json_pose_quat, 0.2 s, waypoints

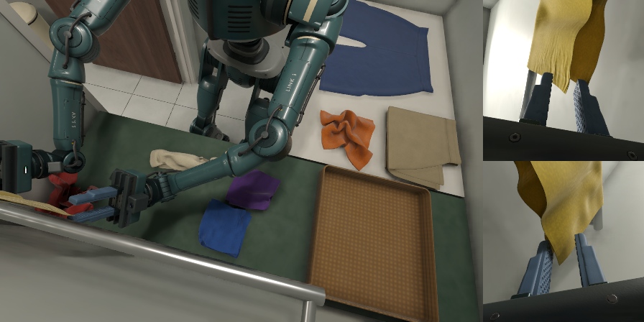R 716 -217 1131, 58 -11 81, -81 -21 55, 26. L 647 31 1132, 54 -19 82, 84 22 -50, 25. Base. Camera 571 290 1530, -33 -13 -93, -48 88 5
{"right": {"position": [0.716, -0.217, 1.131], "rotation": [0.611, 0.272, 0.150, 0.728], "gripper": 0.026}, "left": {"position": [0.647, 0.031, 1.132], "rotation": [0.727, -0.108, 0.282, -0.617], "gripper": 0.025}, "base": [0.000, 0.000, 0.000]}

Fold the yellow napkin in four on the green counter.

{"right": {"position": [0.716, -0.218, 1.136], "rotation": [0.610, 0.276, 0.154, 0.727]}, "left": {"position": [0.648, 0.031, 1.139], "rotation": [0.726, -0.110, 0.283, -0.617]}}
